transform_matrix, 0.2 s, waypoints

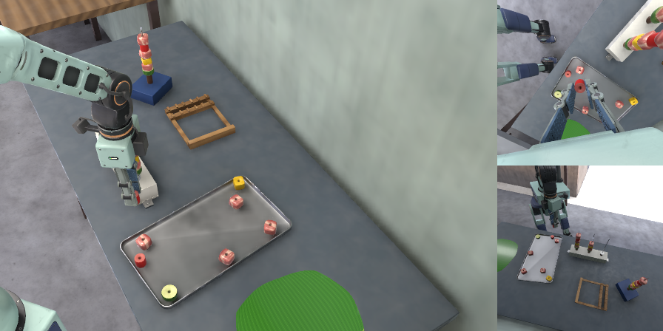R 398 -88 204, -1 0 -100, 96 26 -1, 24. Base. Camera -187 -550 1042, 65 22 -73, 33 -95 1
matrix: -0.263 0.965 -0.007 0.398 0.965 0.263 0.000 -0.088 0.001 -0.007 -1.000 0.204; gripper: 0.024
base: 0.000 0.000 0.000

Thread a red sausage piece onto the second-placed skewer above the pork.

matrix: -0.362 0.932 -0.010 0.437 0.932 0.362 0.007 -0.062 0.010 -0.007 -1.000 0.233; gripper: 0.020
